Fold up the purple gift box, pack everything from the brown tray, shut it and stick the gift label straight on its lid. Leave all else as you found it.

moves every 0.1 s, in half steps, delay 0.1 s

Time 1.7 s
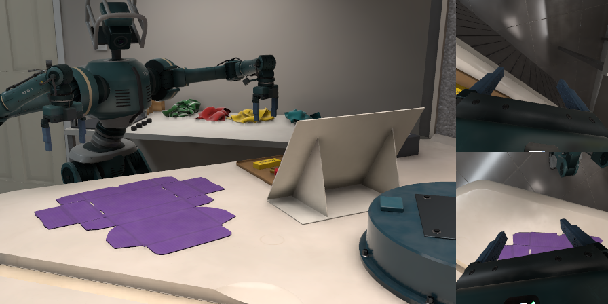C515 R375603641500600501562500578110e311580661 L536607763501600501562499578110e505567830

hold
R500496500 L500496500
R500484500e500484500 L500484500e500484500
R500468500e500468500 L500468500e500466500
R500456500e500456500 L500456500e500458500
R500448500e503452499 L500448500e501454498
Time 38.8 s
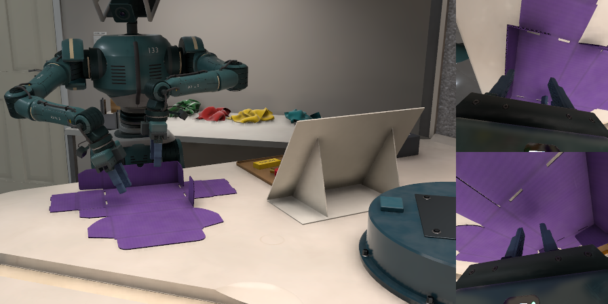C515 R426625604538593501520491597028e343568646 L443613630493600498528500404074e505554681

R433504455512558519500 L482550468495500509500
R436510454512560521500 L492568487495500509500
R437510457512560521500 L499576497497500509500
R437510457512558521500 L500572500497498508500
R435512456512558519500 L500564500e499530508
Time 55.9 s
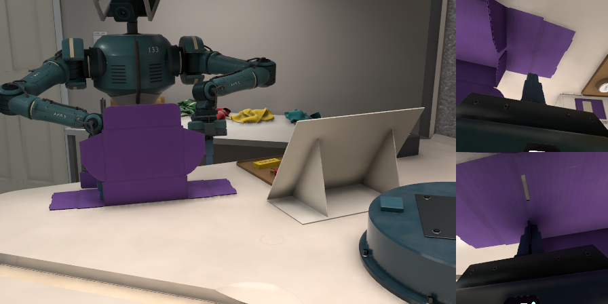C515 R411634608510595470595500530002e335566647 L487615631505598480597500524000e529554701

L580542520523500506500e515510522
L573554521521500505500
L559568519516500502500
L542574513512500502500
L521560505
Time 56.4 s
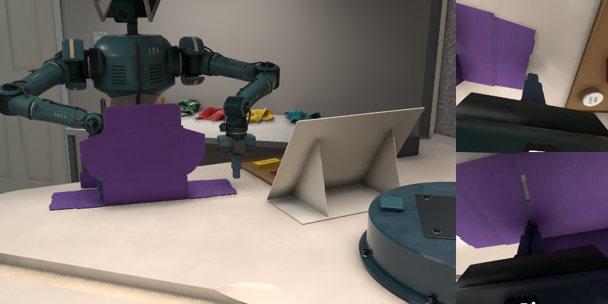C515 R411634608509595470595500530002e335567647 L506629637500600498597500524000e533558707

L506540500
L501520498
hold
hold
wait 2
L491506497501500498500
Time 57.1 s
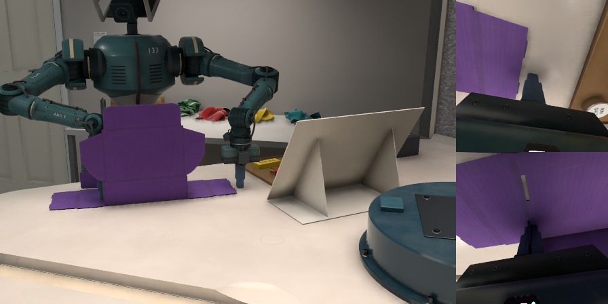C515 R411634608510595470595500530002e335567647 L508635638500600500597500524000e532561707

L481502493501500496500
L473502493
L475500493
L485498495
L491494495
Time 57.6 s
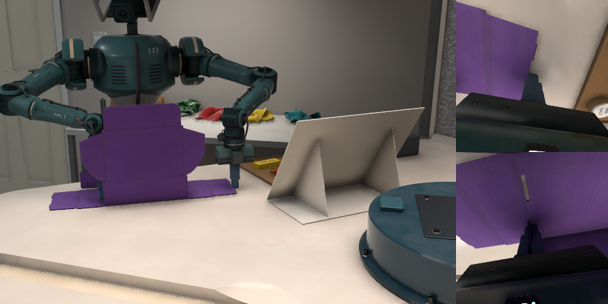C515 R411634608510595470595500530002e335567647 L504635637502600500597498524000e531562705

L490486492496502511500
L487482493493502525500
L486478493493500533500
L484472492491500537500
L480466491489500538500e517500529
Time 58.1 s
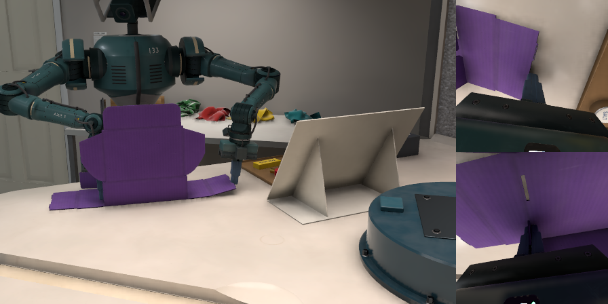C515 R410634608509595470596500530002e335567647 L503630637485599496596516524000e533562708

L475468491488500540500e514502526
L472470490490500541500
L466478488491502539500
L450502485491502539500
L442528484491500539500
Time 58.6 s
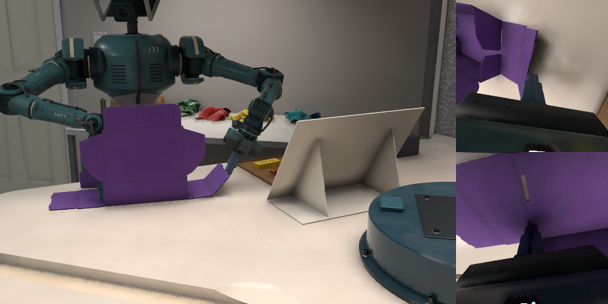C515 R410634608509595470595500530002e335566647 L495624635448585487582553520000e536566715

L458542487492500535500
L475542491492500529540
L471516492496500518540
L469480491499500508540
L474454491499500502540
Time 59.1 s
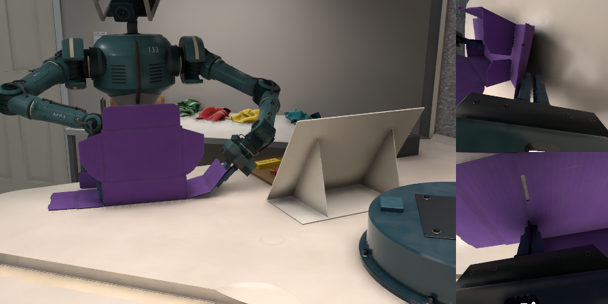C515 R410634608509595470596500529002e335566647 L487628633431571483569571517016e534573715

L463458489500500500534
L450462487e499480485
L440462483
L438472483
L440484483501500496500
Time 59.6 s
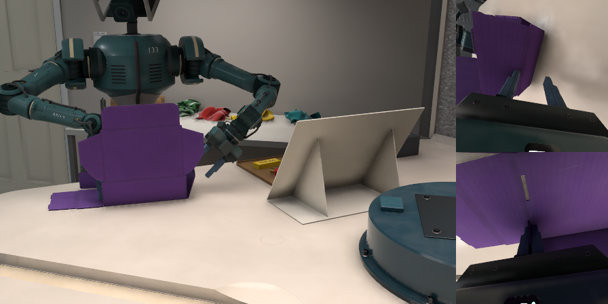C515 R410634608510595470596499530002e335566647 L475618630432571483569570517050e533569712

L446494485504500482500
L454500486509500469497
L465506490510500465500
L477516494509500463494
L489522496509500461500e470468458
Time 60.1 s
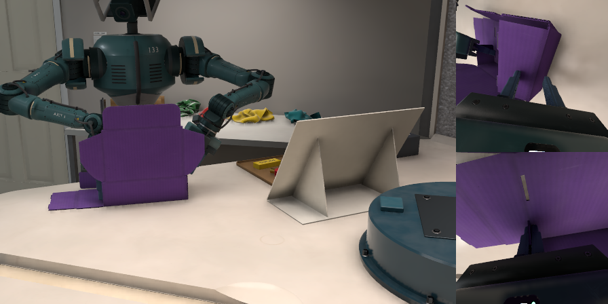C515 R410634608509595470596500530002e335566647 L464616627449585487583552520043e528564702

L498526499511500462495e468468459
L504526499511500462500
L510526501509500461493
L512524502508500460500
L512522502503498461494
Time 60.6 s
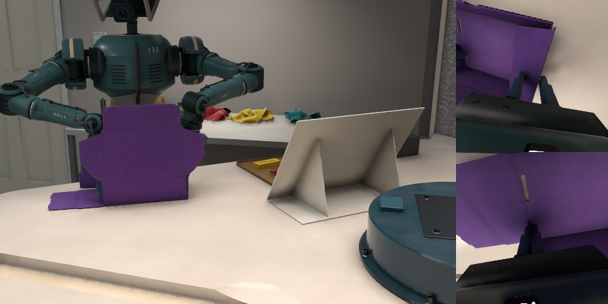C515 R410634608509595470596500530002e335566647 L463621627482598494596519523031e519557691

L512524502490498467500
L514526503478498471500
L522524504471498475500
L528520504469498481500
L527518503467496484500e520498515
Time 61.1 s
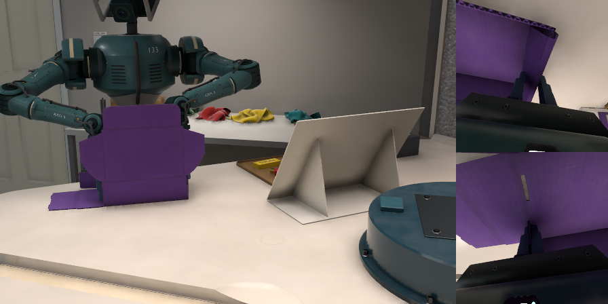C515 R410634608509595470595500530002e335566647 L465625627508597476597498524026e516553688

L522522504469496485503e513502511
L520526503471498486500
R497520501 L516528502474498489495
L515536501486498491500
L513544500
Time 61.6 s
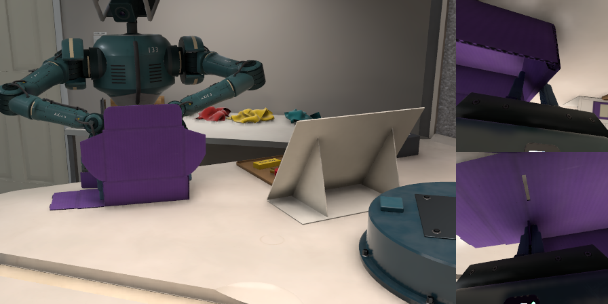C515 R411634608509595470595500530002e335566647 L465626627514584448597499525028e519555691

L513552500506496494500
L513552500
L514544503
L514528503506496494490
L514514503504496495490
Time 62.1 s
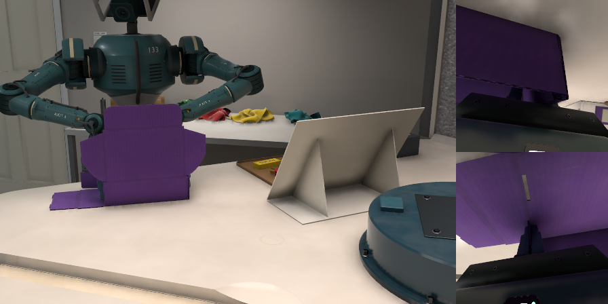C515 R411634608509595470595500530002e335566647 L464631627515584448597498525028e518558690

L516502502504498495490
L515498501e499490497
L513500500e499490497
hold
hold
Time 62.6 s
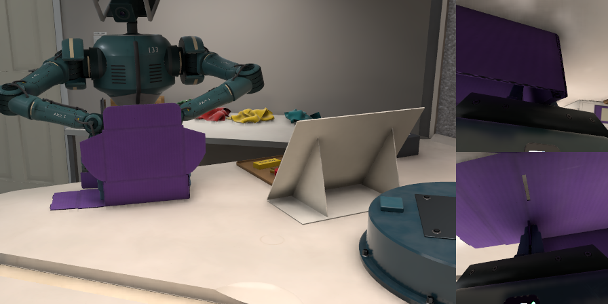C515 R411634608510595470595499530002e335566647 L464630627515585449597498525024e518557690

L511506500503496492490
L511506500503496492490
L509506499502496494491
L507506498503496492493
L503506497502496494494
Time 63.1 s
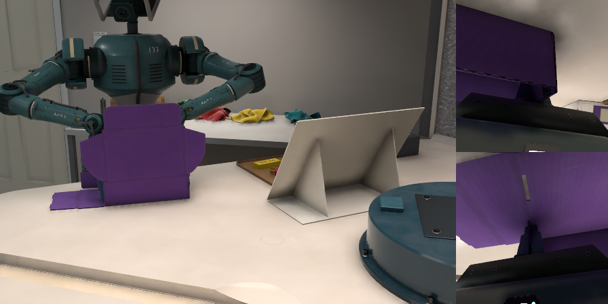C515 R411634608510595470595499530002e335566647 L466630628514585449597499525011e519557691

L501506496502496494495
L501506496502496494495
R497520501502500501520 L501508496502496494495
R497516501 L500516500
R495512502 L499524502502494494515
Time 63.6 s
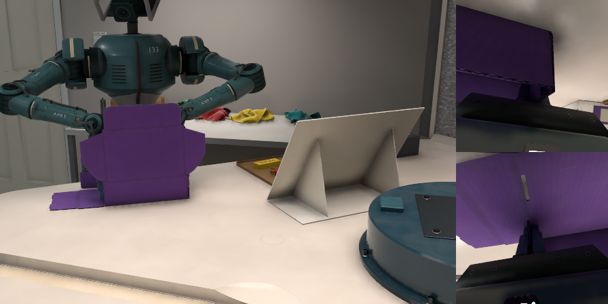C515 R411634608511595470595499531010e335566647 L465630628514585449597499525009e519557691

R491500501 L501528503503494492505
R492488499 L501534503
R501466498 L500530500
R503448499 L500530500
R496428505e489462496 L500530500
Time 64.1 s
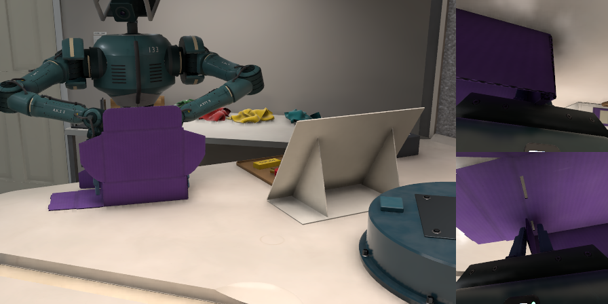C515 R411629609510595471595500531022e334565647 L465632628516585450597497526014e518558690

R489418513502500501478e479456499
R477438536501494503500e468470508
R465468558501486504500e454484518 L501528498496496494486
R466490556501466509500e460486518 L503524499
R476502545501446515500 L506520500
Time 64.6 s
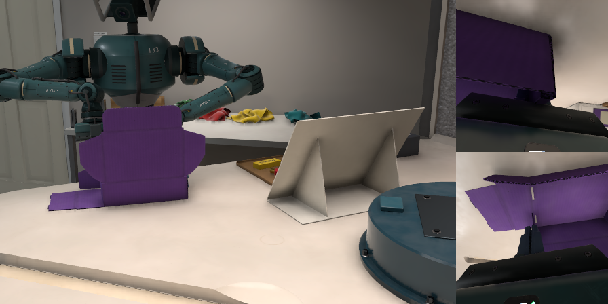C515 R405613618510595471592502538000e327557649 L464632628515586451597498526010e518558690

R484506541500438517500
R485504542500438517500 L510518501
R485506542500440517500
R487508542500438517500
R487508542500438517500
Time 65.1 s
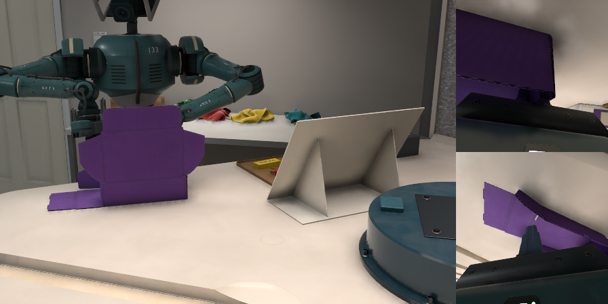C515 R400614630510597477555514582000e320554652 L464632628514586451596499526009e518558690

R487508542500438517500e492486504
R487508542500438517500
R487506542500438517500
R485508542500440517500
R487512538501444515500
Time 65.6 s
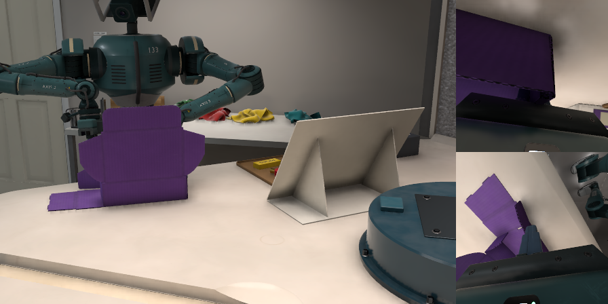C515 R396615642507598482497518598000e318552653 L464632628514586451596499526009e518558690

R492540523500464511500
R500570506
R503582499
R499576491501502498530
R483548458e491508507
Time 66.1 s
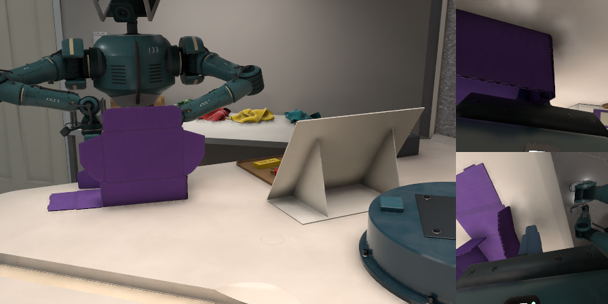C515 R395630646504599483475517595000e319557653 L464632628514586451596499526009e518558690

R469516426500500500540
R482496424500500500540
R507492445502500501536
R526492467508500503500
R535494485514500503500
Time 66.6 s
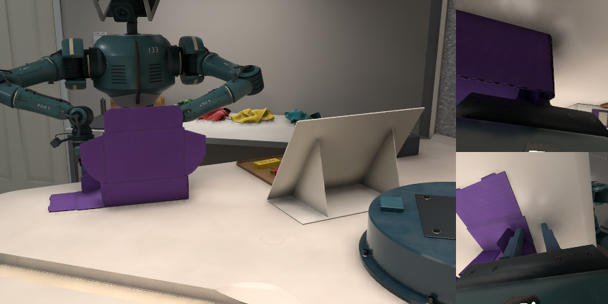C515 R392633631504599485475516596042e318557653 L464632628515586451596499528009e518558690

R539494499516500503500
R538496507516500503500
R537500509514500503500
R537502511512500502464
R541502516
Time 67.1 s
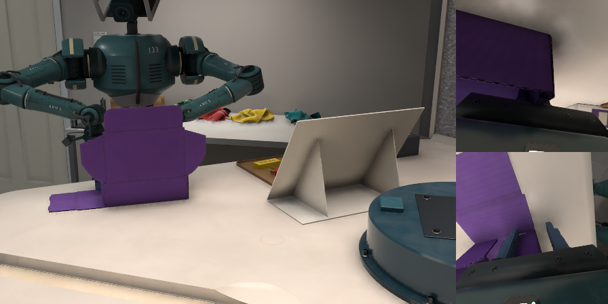C515 R402632632501600498475502597055e329558648 L464632628515586451596499528009e518558690

R544502520502500501460
R542504519496500501460e534500488
R535506516492500497467e526500492
R520504509494498498500
hold
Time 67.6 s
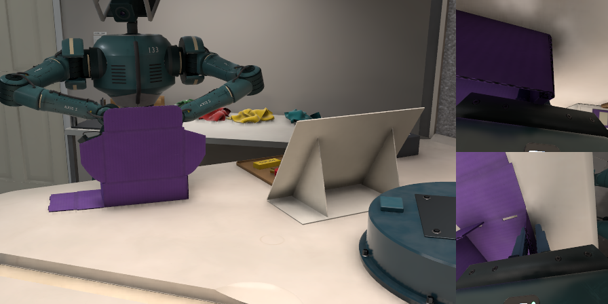C515 R412633636501600496476504597012e338559645 L464632628515586451596499526009e518558690

hold
R502502505503500499521
R503492503
R502476501
R501452498504500501500
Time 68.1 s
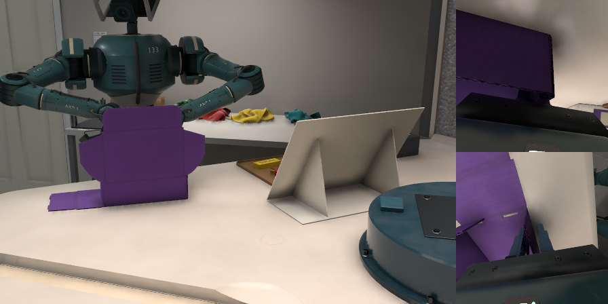C515 R413630637502600495475505597030e338558645 L464632629515586451596499526009e518558691

R499434497506500502500
R499426496508500503500
R494432494508504501470
R467458486504526499500e470474508
R436486476502550501500
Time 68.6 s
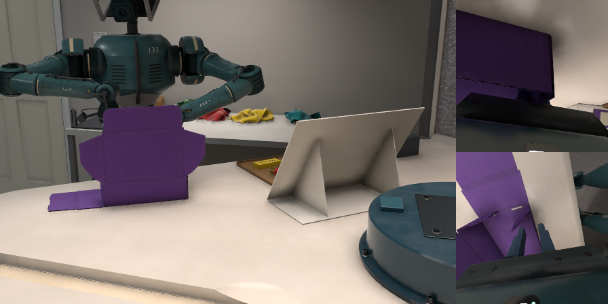C515 R411614636501600500479500598022e337552644 L464632629514586451596499526009e518558690

R424500469502562501500
R422504468502564501500
R423508465500564500500
R427512460500564500500
R434518453502564501500
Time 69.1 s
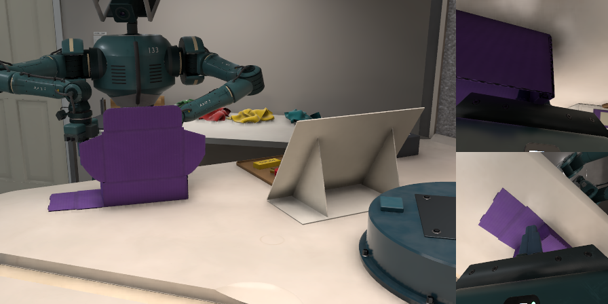C515 R391614627501600500537500593000e321550651 L464632629514586451596499526009e518558691

R439524449502564501500e475504517
R445528445499564502500e486502510
R448532442499564502500
R450536442500564500500
R454542444500560500500
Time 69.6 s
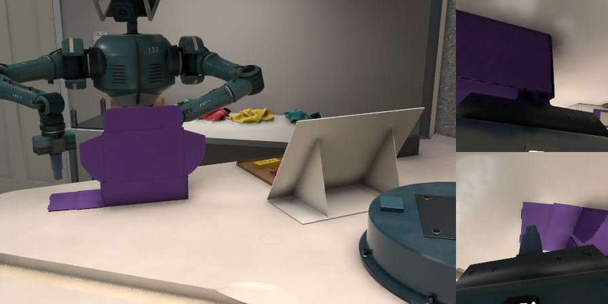C515 R375621613500600500584500555000e314552655 L464632629514586451596499526009e518558690

R462556453500548500500
R472568465500532500500
R486558480500516500500
R496538492
R501518498
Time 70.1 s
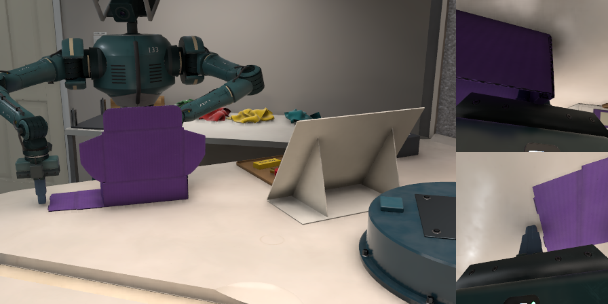C515 R367636603500600501597499524000e316558655 L464632629514586451596499526009e518558691

R501514498
L509520499
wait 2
R508510494499496502500
R515506493499492504500
R524506493e517498489
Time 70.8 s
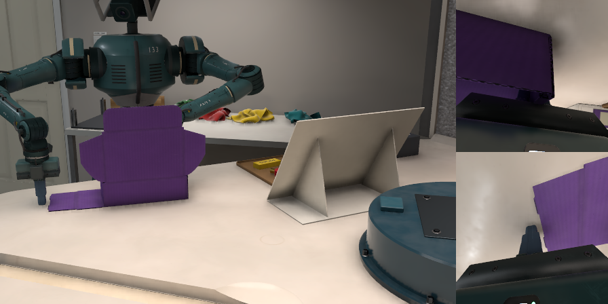C515 R367636603499600500597501525000e317559654 L464632629515586451596499526009e518558690

R526504498e514496490
R521502501
R513498500501498496500
R512490502503498486500
R514484503506500477500
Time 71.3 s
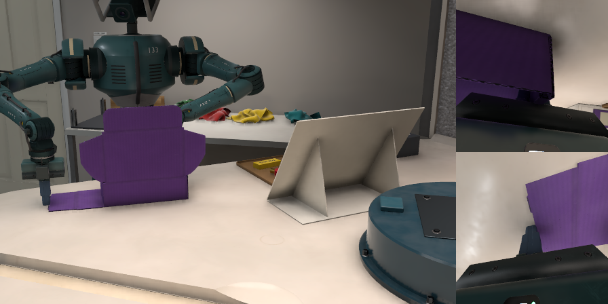C515 R370635603498600500596502527000e319558653 L464632629515586451596499526009e518558691

R518476504509498467500
R520470505511498462500
R523468506510498459500
R527468507510498459500
R531470509512498460500
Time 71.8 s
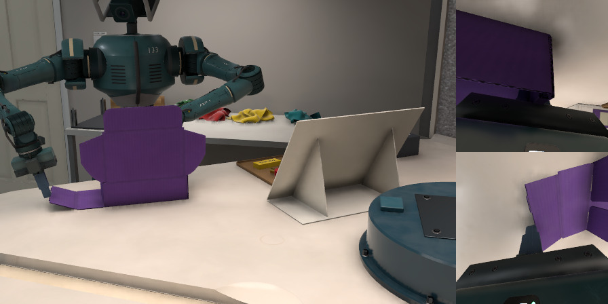C515 R372629603526596507593473526000e313559657 L464632629515586451596499527009e518558691

R537478511511498462500
R552504516511498462500
R564530518511498462500
R549548511510498465500e518540498
R528540505507500468540
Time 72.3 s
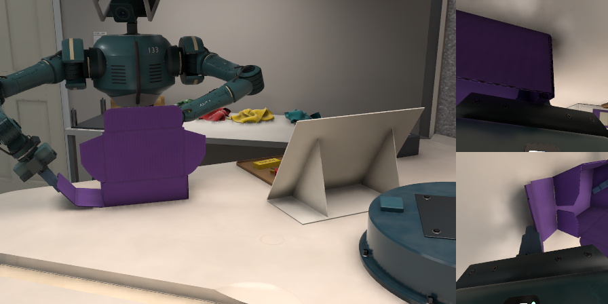C515 R382627606557580516577440521000e312565659 L465632629515586451596499527009e518558691

R530514511505498480540
R541488516505496493540
R556468522503496497540
R546462514500498500532
R548460515
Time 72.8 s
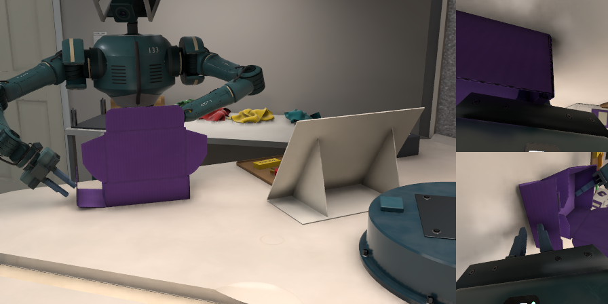C515 R389626608568570519568429519027e313568659 L465632629515586451596499527009e519558691

R560460517
R564470518
R562484517501500504500e521488482
R554496515496500518500e528478476
R547502512491500531497
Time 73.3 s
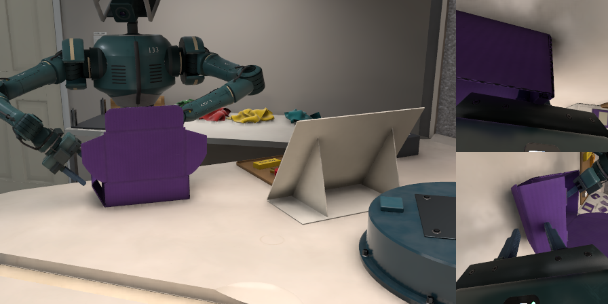C515 R405617613566573519570431519050e318563655 L465632629515586451596499527009e519558691

R532510507489500537500
R516516503491500537496
R504520499491500537500
R499524497491500539494
R495526496491500539500
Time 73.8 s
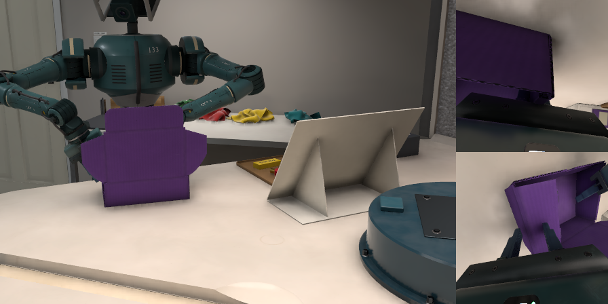C515 R411619615542590512587457525043e326558649 L465632629515586451596499527009e518558691

R491524497491500539494
R491522497487500538500e545476482
R491522497482500534493
R489522496474502525500
R487522495468504514500
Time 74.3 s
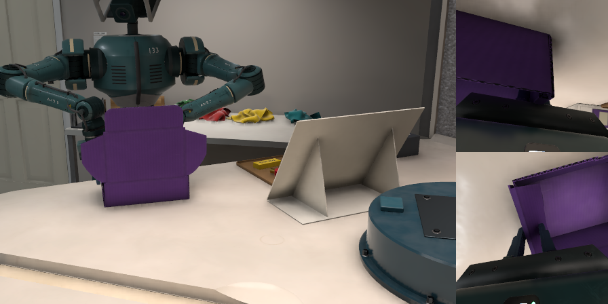C515 R410624614509600499596491528025e338552644 L465632629515586451596499527009e518559691

R481520493464502506500
R475516491463502502500
R482512491465502496500
R487514493466502494500
R489518494468502493500
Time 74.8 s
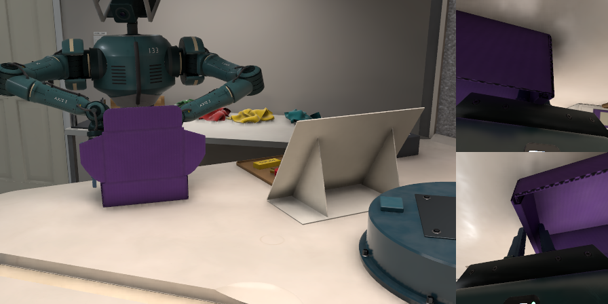C515 R407627613506594466596504526026e334551645 L464632628515586451596499527009e518559690

R491522495472502495500e490514505
R495528496484502498500e502514501
R499534497
R501538498
R500534500
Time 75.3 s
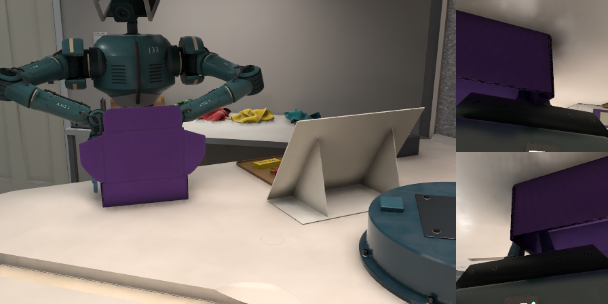C515 R408631614511584448597503525025e332555646 L464632628515586451596499527009e518558690

R500530500
R498526499501500503475
R499512497
R495500496
R491498495
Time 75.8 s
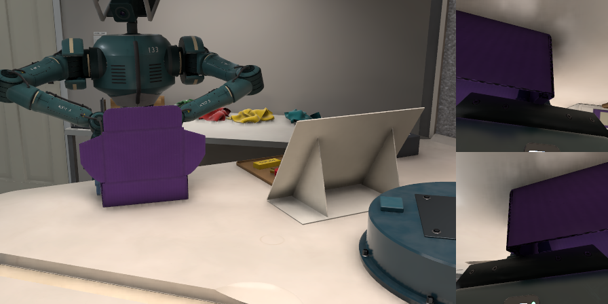C515 R409632614512586450596502526017e333556646 L464632628515586451596499527009e518558690

R499500496
hold
hold
R501510496
R503520497496506505515
R505526498496506505505
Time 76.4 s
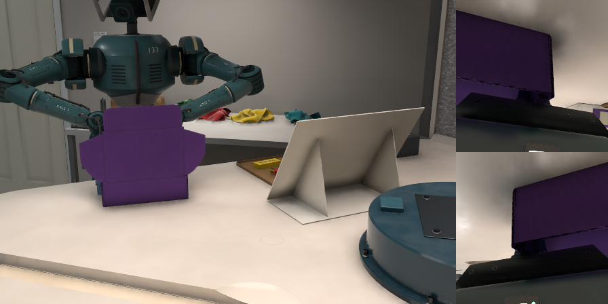C515 R408632614513586450596502527009e332556646 L464632628515586450596499527009e518558690

R505532498
R506530500
R506532500
hold
hold
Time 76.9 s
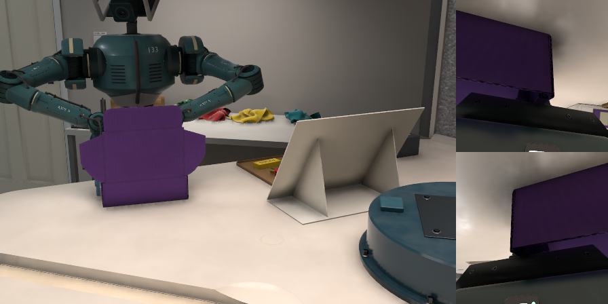C515 R408633614511586450596503526014e333557646 L464632628515586451596499527009e518558690

hold
R509528499495504502516 L509516499496498492521
R509510499 L508502501
R506486500497504503500e510488495 L508484503498498493500e498484495
R503458503504504506500e508470494 L504458508507496498500
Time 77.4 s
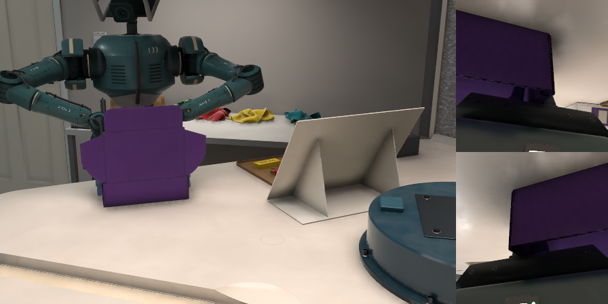C515 R409632614511586451596503526014e333557646 L465631629516586451596497527027e518558690

R497430509514502507500e501450496 L498430518518494502500
R494418517526500509500e497446497 L495416521528496505500
R493414521531500509500e497450501 L495416520533500509500e501470498
R483420530521500505500e482456509 L500422523532500511500e510460508
R468432542509500503500e462466517 L509434535530500512500
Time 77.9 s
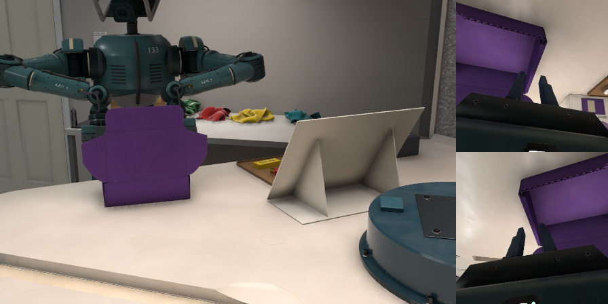C515 R408613618504595468596505526030e333545646 L464612634513595472596495529030e519548690

R449456554510500501500e449478525 L525452543526500511500
R438480563520500503500e441490530 L542474551525502513500
R432492567527500503500e434498536 L552484550525502513500
R429496568529500502500e435502541 L551488548524500510500
R429496568531500502500 L529492531515500505500
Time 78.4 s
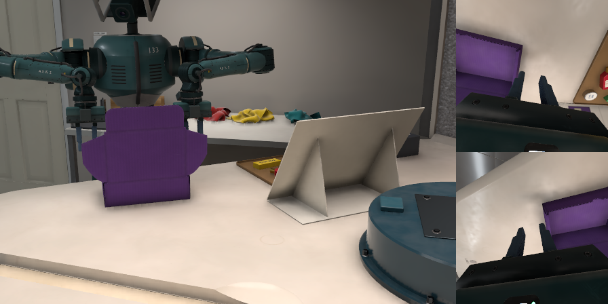C515 R392604634502599483596502526030e319540653 L474602646502600495596500527030e527542699

R435496564528498504500 L509498512506500502500
R458500540520498503500
R486500514
hold
R500502500
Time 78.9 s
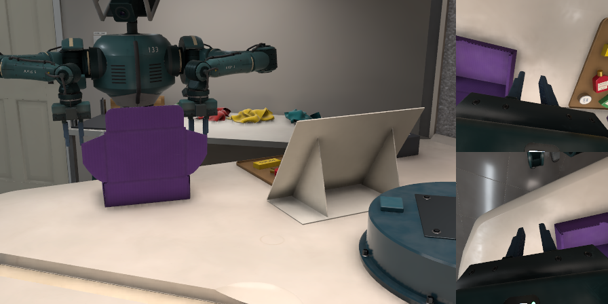C515 R381603644501600500596499527030e308541661 L476601649500600500596500527030e530542702

hold
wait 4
R500500500
R499498502 L499500502
hold
hold
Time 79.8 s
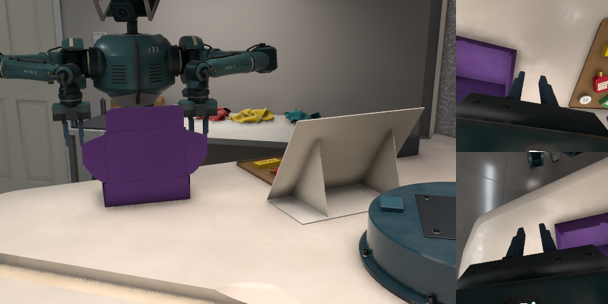C515 R381603644500600501596499527030e308541661 L476601649500600500596500527030e530542702

hold
L541502510500490500540
L579506521500478500540
L594508527500474500540
L594506527500474500538
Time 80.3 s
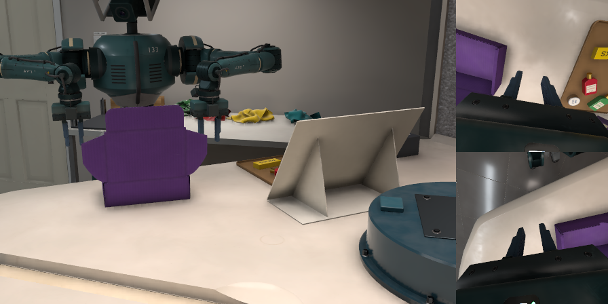C515 R381603644500600501596499527030e307541661 L487602652500600500593500538044e535543708

L593506526500474500500
L593506526500472500500
L593508526500472500500e521500560
L593508526501474498500e517498555
L591506525501474498500
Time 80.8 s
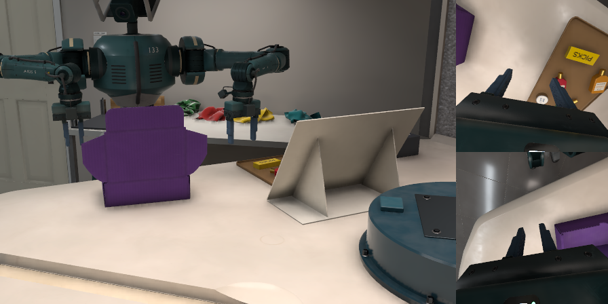C515 R381603644500600501596499527030e307541661 L513604659500600499580501560077e543544727

L591506525500474500500
L593506524500474500500
L587506524500476500500
L552504516500486500500
L518502504
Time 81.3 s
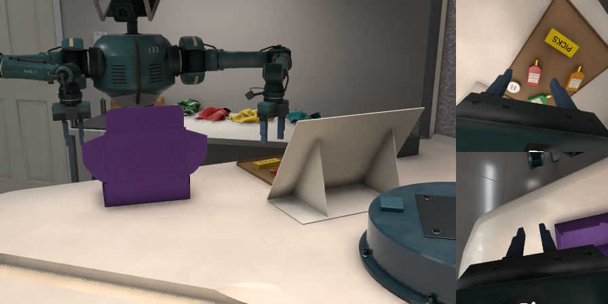C515 R381603645500600501596499527030e307541661 L537605666499600499564501577077e546546741

L501500498501500498500
hold
hold
hold
L512530496500498500500
L525560490500496500500
